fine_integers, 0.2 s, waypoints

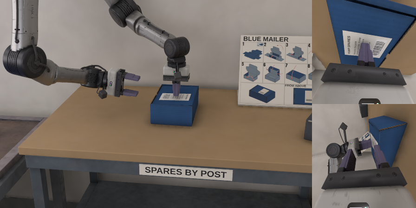R 321 -65 139, 97 -18 -14, -14 2 -99, 50. L 476 -29 102, 0 0 -100, -98 19 0, 0. Base. Camera 415 -1511 622, -1 93 -36, 100 1 -1
32136,-6528,13916,-12173,14587,-12686,4989,47639,-2948,10192,20012,-24168,-2,0,0,0,0

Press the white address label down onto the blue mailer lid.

31789,-7381,14497,-12120,14569,-12732,5090,46753,-2608,9077,20008,-24146,-51,8,-3,-10,0
